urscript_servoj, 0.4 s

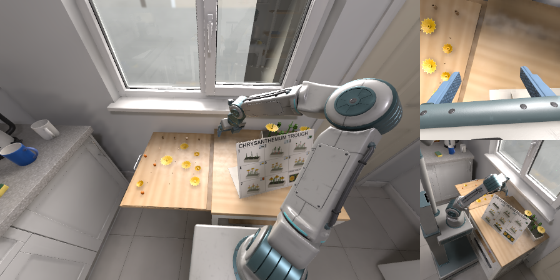R joints 40 38 64 111 -54 38 32, 595 84 225, 35 12 -93, 34 -94 1, 98. Torso joints 535. Base. Head 3 46. Camera 4 154 768, 70 3 -72, 5 -100 0
servoj([0.7040, 0.6570, 1.1107, 1.9365, -0.9510, 0.6655, 0.5566])
rq_move(27)
set_torso([0.535])
set_base([0.000, 0.000, 0.0000])
set_head([0.0493, 0.7981])

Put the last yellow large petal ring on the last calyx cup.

servoj([0.3882, 0.7232, 1.0268, 1.8803, -1.0326, 0.7032, 0.7215])
set_torso([0.536])
